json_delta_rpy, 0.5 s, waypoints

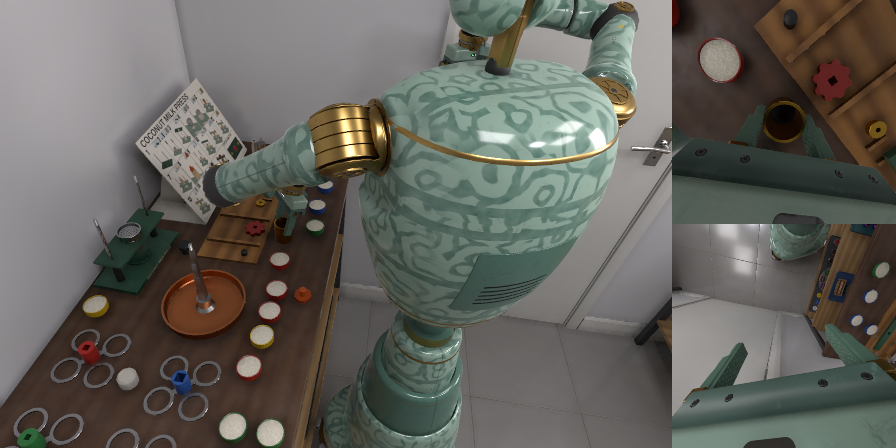R 404 -197 401, 0 0 -100, 0 100 0, 110. L 385 288 50, -6 25 -97, 97 23 0, 50. Base. Camera -535 432 892, 71 -23 -67, -28 -96 4

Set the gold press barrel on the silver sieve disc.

{"right": {"position": {"x": -0.2, "y": 0.1, "z": 0.1}}, "left": {"position": {"x": 0.3, "y": 13.1, "z": 14.9}, "rotation": {"roll": 0.1, "pitch": -0.1, "yaw": 0.1}, "grip": 0.37}}
